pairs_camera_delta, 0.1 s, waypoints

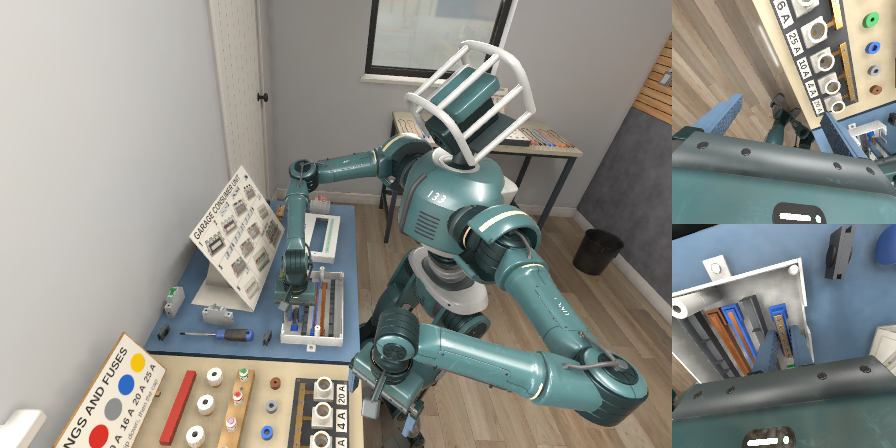R -117 268 1035, -6 81 58, -100 -6 -2, 20. L 81 336 659, -6 82 57, -77 -41 50, 110. Base. Camera 847, 6 -81 -58

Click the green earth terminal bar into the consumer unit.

R: position x=+0 y=-34 z=-14 rotation rx=+0.0 ry=+0.1 rz=-0.1 | L: position x=+1 y=+0 z=+0 rotation rx=+0.5 ry=-0.3 rz=+0.3 | base forward=+0 left=+0 turn_left=+0.0
